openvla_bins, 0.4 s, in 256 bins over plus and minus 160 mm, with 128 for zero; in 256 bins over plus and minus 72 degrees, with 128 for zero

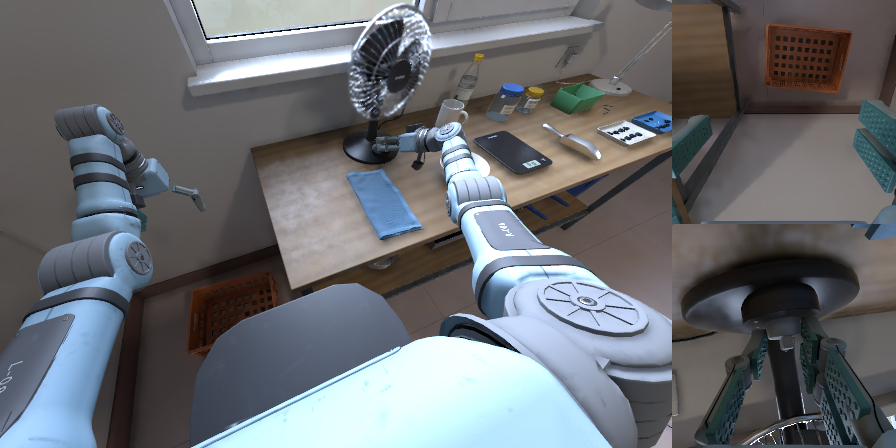R 170 -276 764, -56 -24 80, -81 34 -47, 30. L -396 -18 549, 0 60 80, -93 30 -22, 120. Camera 512, 0 -60 -80

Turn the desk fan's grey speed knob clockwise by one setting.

127 130 128 128 142 147 1 128 128 128 128 128 128 255
